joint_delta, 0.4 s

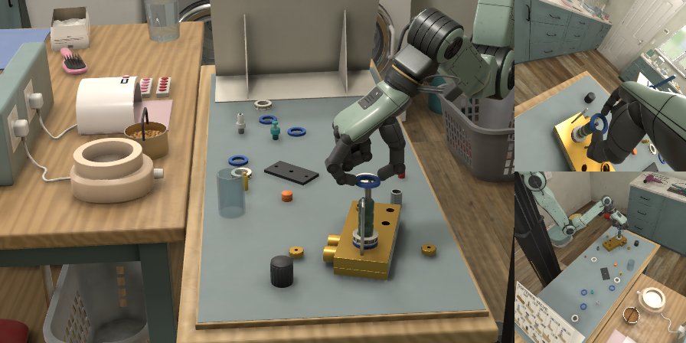R joints -41 13 111 -25 -97 37, 521 291 162, -3 -1 -100, 100 -9 -3, 21, tips 22 28 129, 23 83 131, 8 54 76, -13 52 68. Torso joints 793. Base. Camera 1059 1447 808, -26 -86 -44, -95 31 -3

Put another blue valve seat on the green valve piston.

R500505488501497499485t500506498i501493498m500500500r500499500 B500500500
